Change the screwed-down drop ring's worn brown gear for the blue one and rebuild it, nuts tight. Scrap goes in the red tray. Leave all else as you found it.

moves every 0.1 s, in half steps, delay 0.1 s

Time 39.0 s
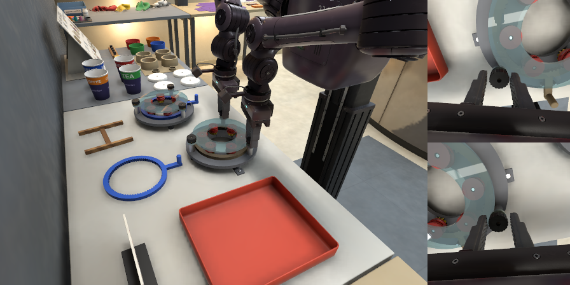C536 R509610442500600500471500596037e499490497 L528610404500600500483500599037e562516344

hold
R503498500500526500500 L501498502500524500500
R503498500500570500500 L501498502500570500500
R501500502500598500500 L501498502500600500500e500484506
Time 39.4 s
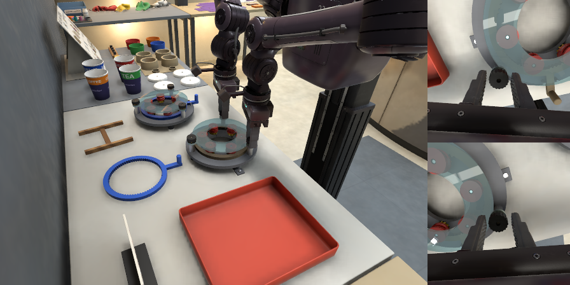C536 R509610442500600500486500599036e498490498 L528610404500600500498500600036e562516344

R501500502500606500500e487520506 L501498502500608500500
R503498500500608500500 L501498502500608500500
R503498500500610503500 L503500500500608500500
R501500502501610502500 L503500500500608500500e501482507
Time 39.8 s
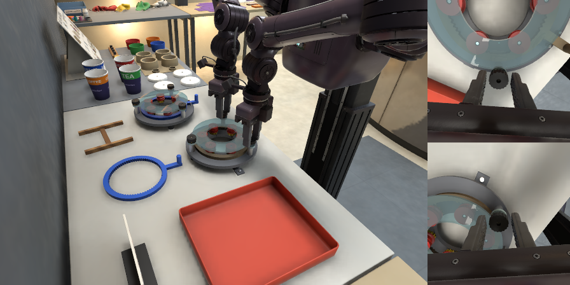C536 R509610442500600500563500578036e495495500 L528610404500600500572500569036e562512346

R501500502500608500500 L503498500500608500500
R501498502498608501500e490518506 L501498502500608500500e501480510
R503498500498608501500 L501498502500608500500
R503500500500608500500 L501498502500608500500
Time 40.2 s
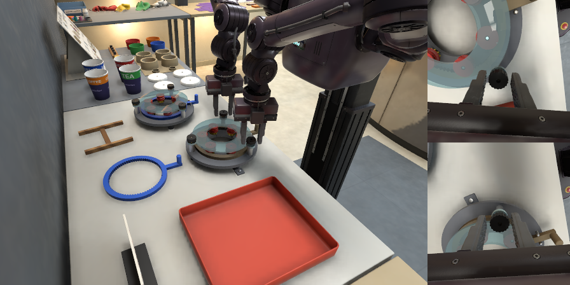C536 R509610442500600500600500505036e493500502 L528610404500600500600500492036e562508347

R501500502500608500500e490520503 L503500500501608502500e503480510
R500498500500608500500 L503500500501608502500
R503498500500608500500 L501498502500608500500
R503500500501608502500 L501498502500608500500e499480514
